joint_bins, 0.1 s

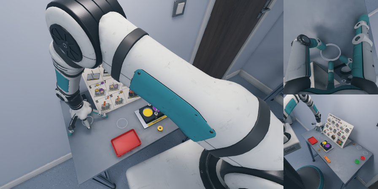R joints -35 63 83 0 33 27, 544 338 8, 0 0 -100, 99 13 0, 50, tips 0 -33 135, 99 -32 141, 20 27 135, -19 27 135, -99 -32 140. Torso joints 805. Base. Camera 96 205 687, 57 -25 -78, -40 -92 0

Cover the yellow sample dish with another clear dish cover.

128 128 128 128 128 128 56 128 128 128 128 128 128 128 128 128 128 128 128 128 128 128 128 128 128 128
